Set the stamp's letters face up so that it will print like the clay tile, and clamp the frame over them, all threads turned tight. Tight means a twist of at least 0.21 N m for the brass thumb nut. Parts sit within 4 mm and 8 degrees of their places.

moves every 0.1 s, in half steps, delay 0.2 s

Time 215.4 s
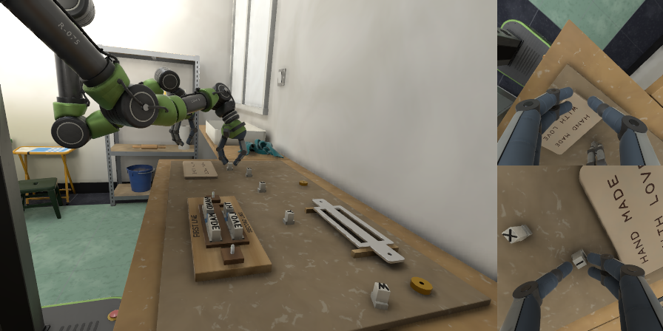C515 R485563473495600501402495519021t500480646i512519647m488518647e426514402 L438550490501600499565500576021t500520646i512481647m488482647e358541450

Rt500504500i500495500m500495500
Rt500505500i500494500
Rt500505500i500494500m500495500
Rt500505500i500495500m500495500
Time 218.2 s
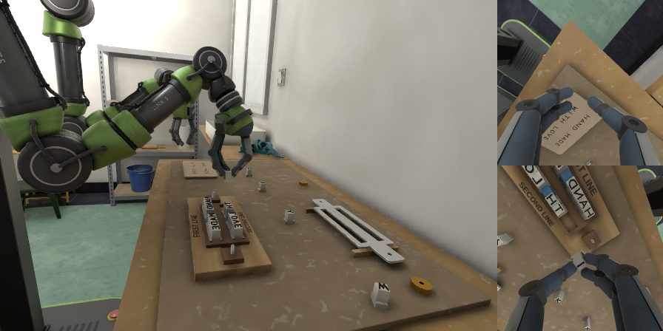C515 R489548388495600501403495523006t500487645i512513647m488508646e411538356 L438550490501600499565500576021t500520646i512481647m488482647e358541450

R500530461
R499534487
R499532498
R498526500500502500500
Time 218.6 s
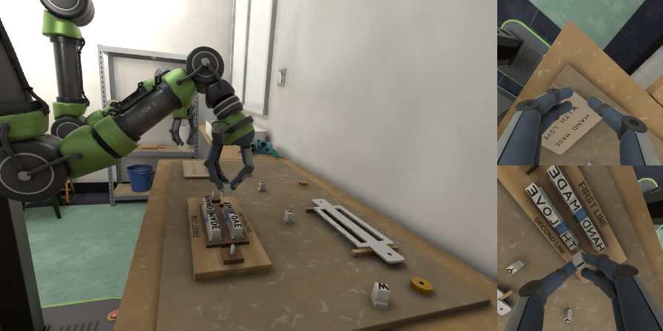C515 R489552378495600501403495523006t500487645i512513647m488508646e407539352 L438550490501600499565500576021t500520646i512481647m488482647e358541450

R498520500
R498514500
R498508500
R498504500
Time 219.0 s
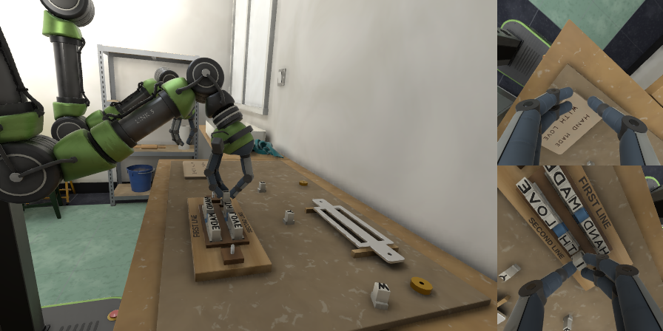C515 R489556378495600500403495524006t500487645i512513647m488508646e405540351 L438550490501600499565500576021t500520646i512481647m488482647e359541450

R498502500
hold
hold
hold
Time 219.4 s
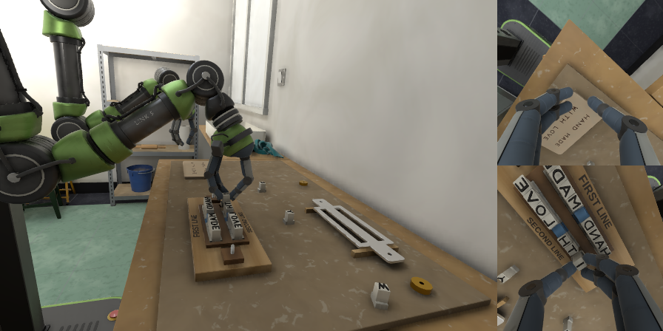C515 R489557378495600500403495524006t500487645i512513647m488508646e405540351 L438550490501600499565500576021t500520646i512481647m488482647e358541450

hold
hold
hold
R498500501
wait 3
R501500496500500502500
R502502492500502502500
R502504490
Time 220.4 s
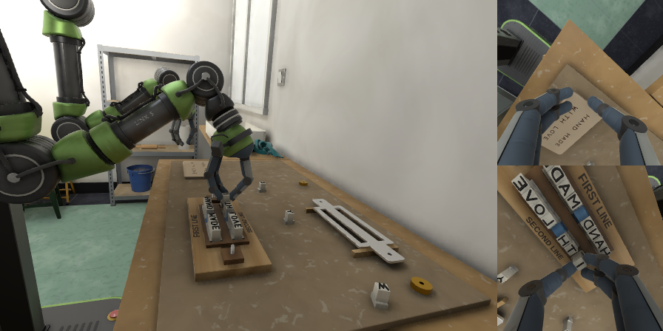C515 R489557378495600500403495524006t500487645i512513647m488508646e405540351 L438550490501600499565500576021t500520646i512481647m488482647e358541450

R501506494
R499508496
R499510498
R499510498500498500500
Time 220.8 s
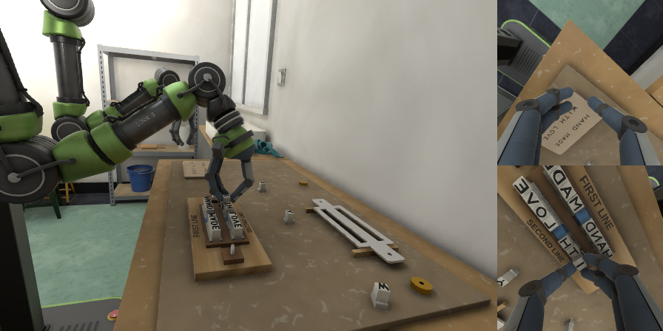C515 R490558377494600500403494524006t500487645i512513647m488508646e405540351 L438550490501600499565500576021t500520646i512481647m488482647e358541450

R498508500500496500500
hold
hold
hold
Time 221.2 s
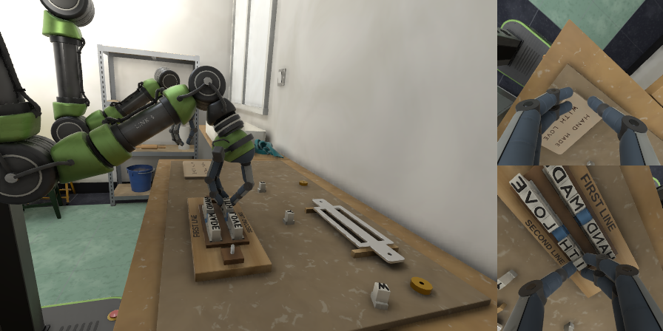C515 R490559377494600500403494523006t500487645i512513647m488508646e404540351 L438550490501600499565500576021t500520646i512481647m488482647e358541450

hold
R498500500t500506498i500491497m500498499
R498502500i500492497
Rt500502499i500497499m500499499
Rt500499500i500501500m500502501
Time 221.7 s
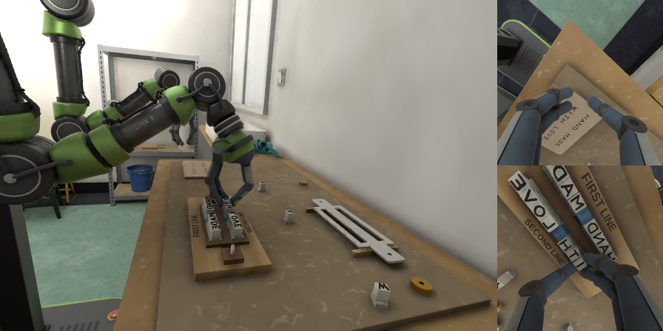C515 R490560377494600500403494523005t500487645i512513647m488507645e404540351 L438550490501600499565500576021t500520646i512481647m488482647e358541450

Rt500497500i500502500m500504501
Rt500496500i500503500m500505501
hold
Rt500499500m500505500
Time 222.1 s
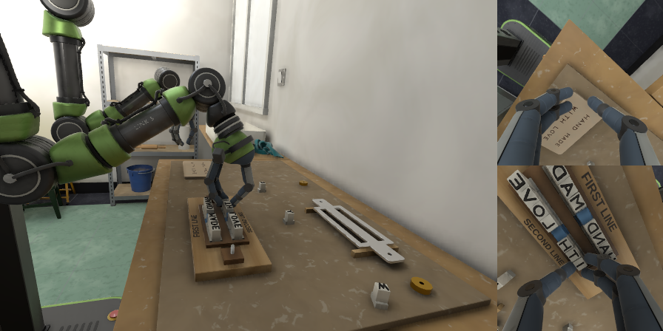C515 R490560377494600500403494523010t500485645i512515647m488509646e404540351 L438550490501600499565500576021t500520646i512481647m488482647e358541450

Rm500504500
Rm500504500
Rm500503501
hold
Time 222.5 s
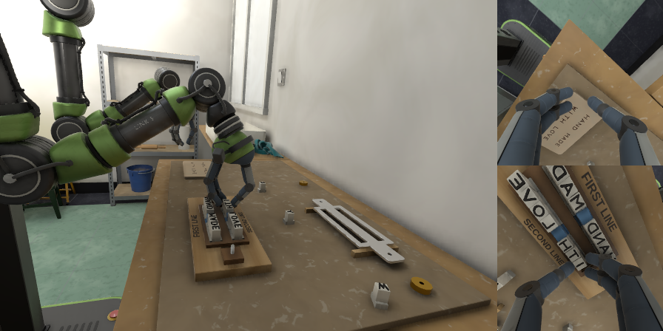C515 R490560377494600500403494523015t500483645i512517647m488515646e404540351 L438550490501600499565500576021t500520646i512481647m488482647e358541450

Rt500499500
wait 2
R499482498
R501466496500506500500t500498500i500502499m500502500
R514454485500534500500
R528456472500570500500i500502500m500502500
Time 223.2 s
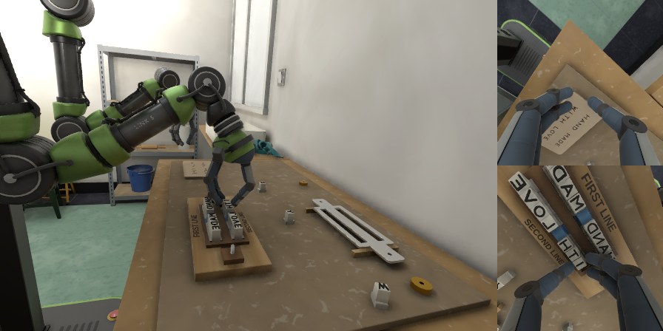C515 R490558377494600500403494524017t500482645i512517647m488516647e405540351 L438550490501600499565500576021t500520646i512481647m488482647e358541450

R543468459500602500500
R557480453501620496500
R586486445502622484500
R615486442503614470500
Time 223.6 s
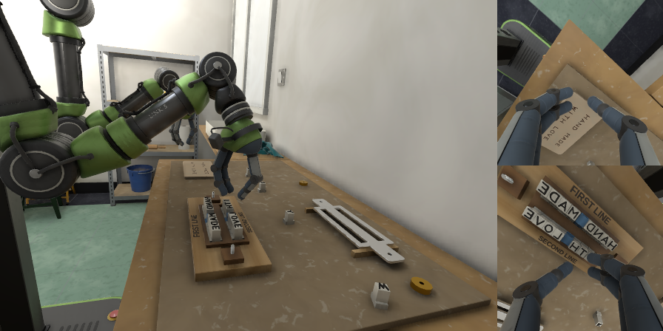C515 R496552372495600504425494566020t500481645i512519647m488518647e415538354 L438550490501600499565500576021t500520646i512481647m488482647e358541450

R635484437506606460500
R642484435509600455500
R645486431516596454500
R645490431524596452500
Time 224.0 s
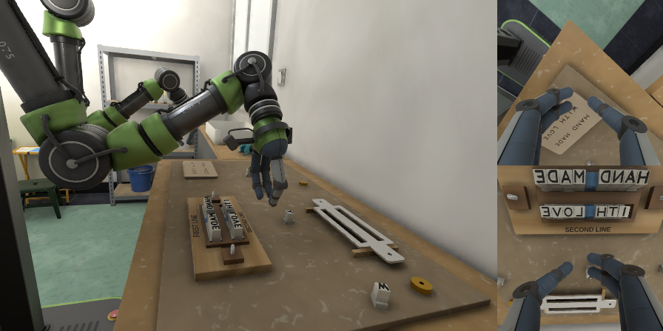C515 R517550362516599504479499598020t500481645i512519647m488518647e429533356 L438550490501600499565500576021t500520646i512481647m488482647e358541450

R642492437539600452500
R636494443551606451500
R621494454563608454500
R604496464570610458500
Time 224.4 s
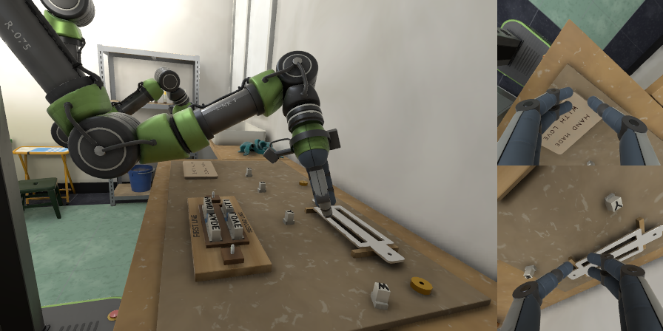C515 R542549352544589505533479592020t500481645i512519647m488518647e443526353 L438550490501600499565500576021t500520646i512481647m488482647e358541450

R583496473576610468500
R565498479578610476500
R546500481580612487500
R528502478581612498500
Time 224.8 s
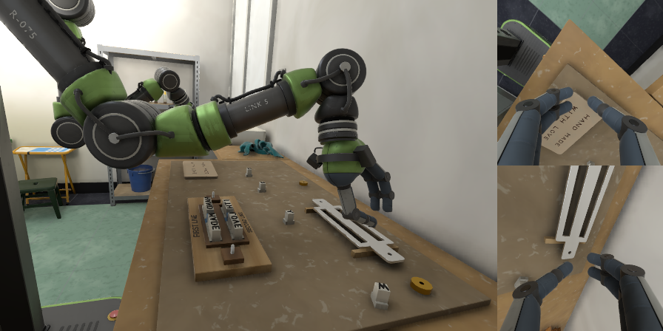C515 R559548347565576504568439541021t500481645i512519647m488518647e452520348 L438550490501600499565500576021t500520646i512481647m488482647e358541450

R510504476578612509500
R494506474575612521500
R479508470572612533500
R464508464568614542500
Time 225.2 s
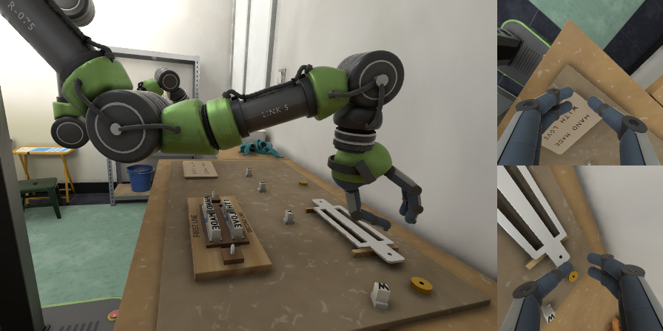C515 R562549343563577496572440465021t500481645i512519647m488518647e456516343 L438550490501600499565500576021t500520646i512481647m488482647e358541450

R447506456560614550500
R433506448551614558500
R418504440540614564500
R415502435529614565500
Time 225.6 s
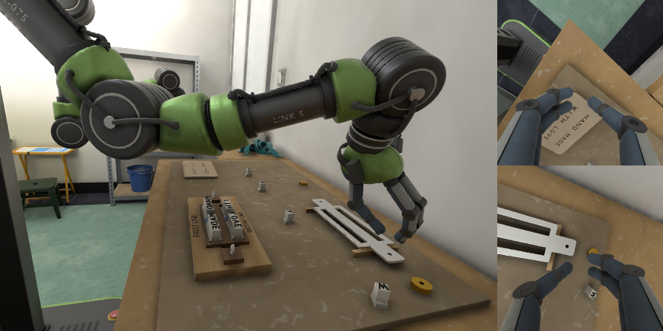C515 R554551335536593493539478411021t500481645i512519647m488518647e458514336 L438550490501600499565500576021t500520646i512481647m488482647e358541450

R443502438520618550500
R481502446513620532500
R511506457506608516500
R520510468502588507500
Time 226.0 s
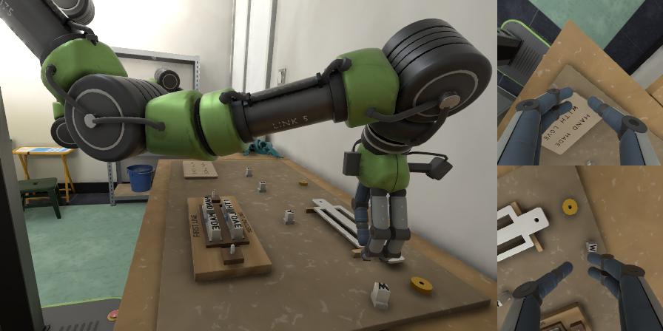C515 R544552325501600495478495403021t500481645i512519647m488518647e457513330 L438550490501600499565500576021t500520646i512481647m488482647e358541450

R515516481500556500500
R506522491
R501522496499512498500
R498518500
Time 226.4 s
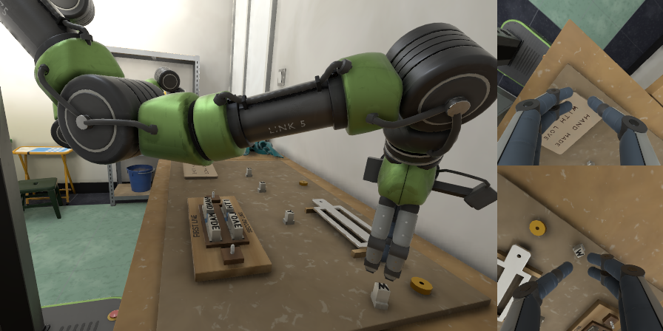C515 R547555321496600497442495419021t500481645i512519647m488518647e456514329 L438550490501600499565500576021t500520646i512481647m488482647e358541450

R498512501
R498506501
hold
hold
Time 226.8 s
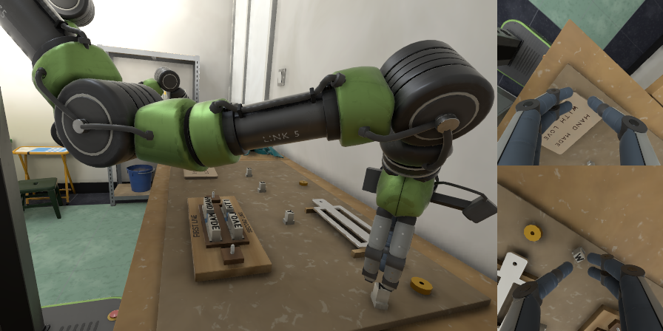C515 R547558321497600496440495420021t500481645i512519647m488518647e455515330 L438550490501600499565500576021t500520646i512481647m488482647e358541450

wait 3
R498498501
hold
hold
R497506503
R495514503500502500500
R495522503
R495526503
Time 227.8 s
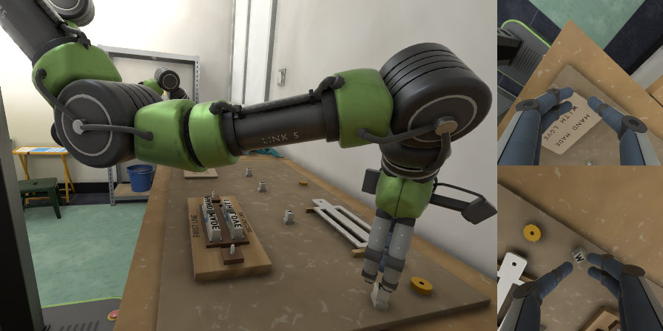C515 R547559321497600496440495420021t500481645i512519647m488518647e455515330 L438550490501600499565500576021t500520646i512481647m488482647e358541450

R498524501
R498518501
hold
hold
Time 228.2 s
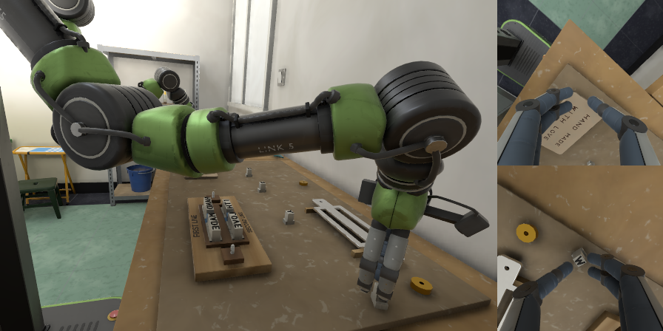C515 R547563321497600496440495420021t500481645i512519647m488518647e454516330 L438550490501600499565500576021t500520646i512481647m488482647e358541450

hold
Rt500504500i500495500m500495500
hold
Rt500504500i500494500m500495500
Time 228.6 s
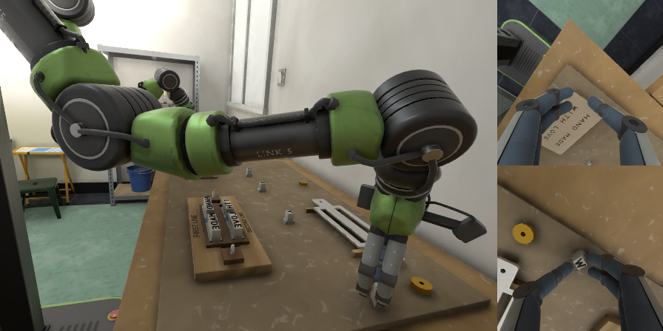C515 R547564321497600496440495420019t500481645i512518647m488517647e454516330 L438550490501600499565500576021t500520646i512481647m488482647e358541450

Rt500504500i500495500m500495500
Rt500501499i500498499m500498499
Rt500504498i500496498m500497498
Rm500498499
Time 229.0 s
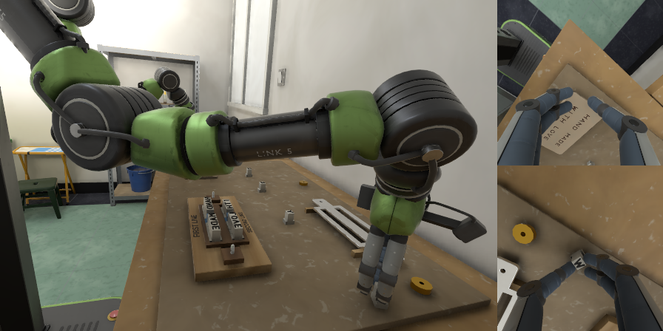C515 R547564321497600496440495420010t500485645i512513647m488512647e454516330 L438550490501600499565500576021t500520646i512481647m488482647e358541450

hold
Rt500503500m500499500
hold
hold
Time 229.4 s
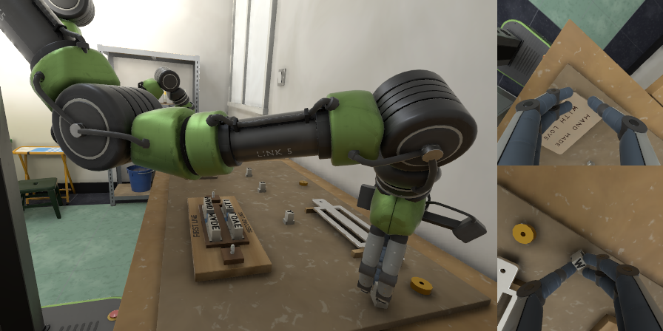C515 R547564321497600496440495420008t500486644i512513646m488510646e454516330 L438550490501600499565500576021t500520646i512481647m488482647e358541450

Ri500496499m500499500
hold
R498488501
R498472501500498500500
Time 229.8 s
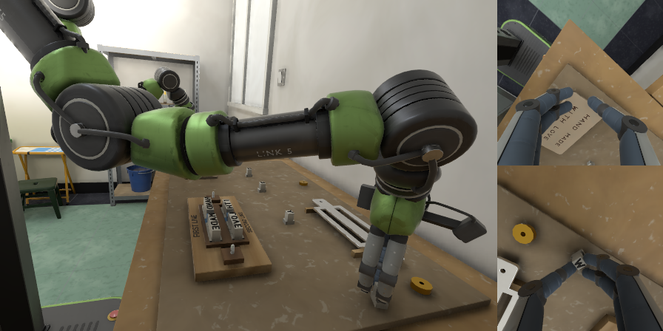C515 R547564321497600496440495420007t500487645i512513647m488509646e454516330 L438550490501600499565500576021t500520646i512481647m488482647e358541450

R490446508500482500500
R481416520500458500500
R481412534498428493500
R492428549496400483500
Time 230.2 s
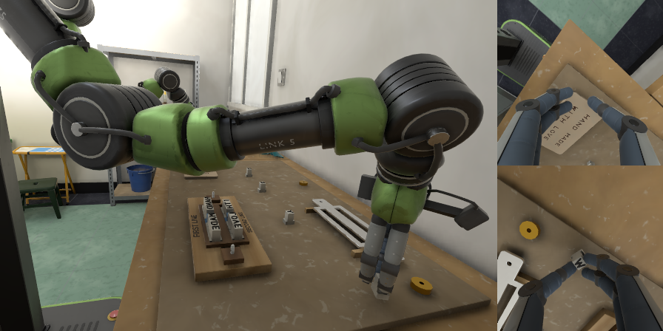C515 R545557322497600496447495415007t500487645i512513647m488509646e455515330 L438550490501600500565500576021t500520646i512481647m488482647e358541450

R515456564489384468500
R547474576483380452500
R569482579473382442500
R574484576462384437500
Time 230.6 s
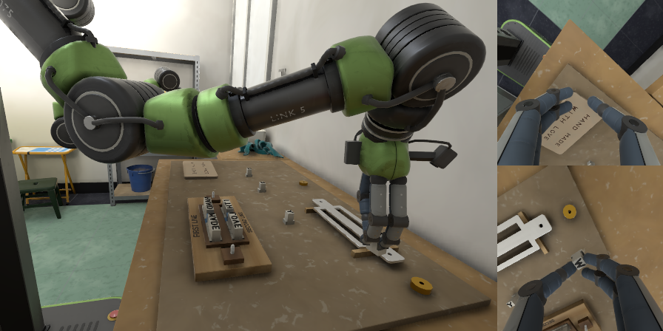C515 R548548331516598494504493400007t500487645i512513647m488509646e457514333 L438550490501600500565500576021t500520646i512481647m488482647e358541450

R565486568452386438500
R551486558442388444500
R538484547434388452500
R524484537425390461500
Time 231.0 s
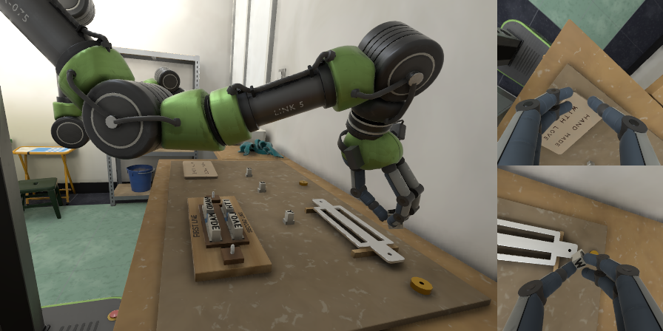C515 R560545343553584494555460427007t500487645i512513647m488509646e457515340 L438550490501600499565500576021t500520646i512481647m488482647e358541450

R507486531420390472500
R492488525416390483500
R474492520413392495500
R457494516412392507500
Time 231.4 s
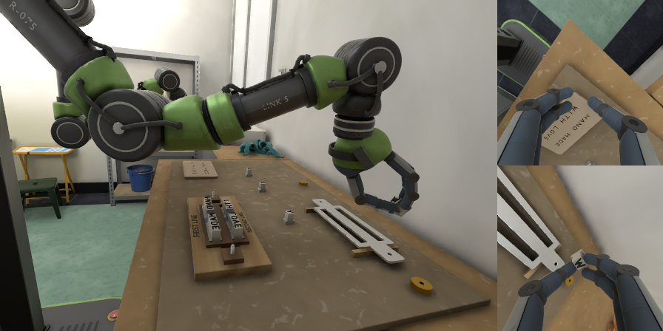C515 R563543348571571501571429495007t500487645i512513647m488509646e454518346 L438550490501600499565500576021t500520646i512481647m488482647e358541450

R438498517411394517500
R420500521413394528500
R400502529417396537500
R379502540423396545500
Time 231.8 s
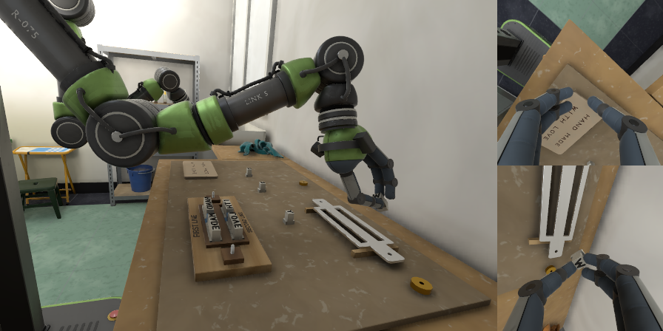C515 R555543351564577506554450568007t500487645i512513647m488509645e448522352 L438550490501600499565500576021t500520646i512481647m488482647e358541450

R363504552434398549500
R354506562446400550500
R351510568459404548500
R351512570472404547500
